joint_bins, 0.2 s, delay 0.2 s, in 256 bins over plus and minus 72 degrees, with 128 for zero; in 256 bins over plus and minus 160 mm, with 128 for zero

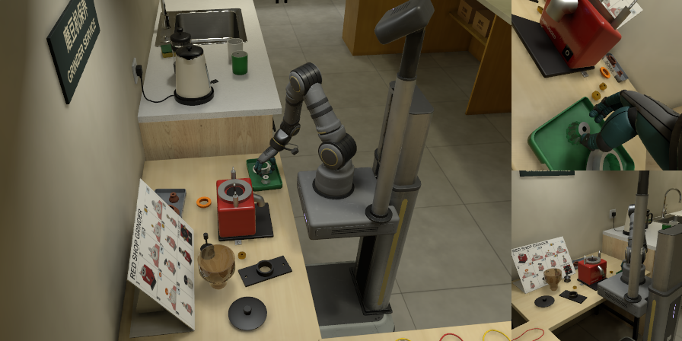R joints 44 28 -21 134 82 46 -150, 281 -215 57, 0 0 -100, 97 26 0, 29, tips 13 18 104, 20 60 106, 6 60 106. Torso joints 507. Base. Camera 433 1270 1252, -6 -78 -62, -100 8 -1

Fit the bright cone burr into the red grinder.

128 128 128 128 128 128 128 12 128 130 128 128 124 127 128 125 127 128 128 128 128
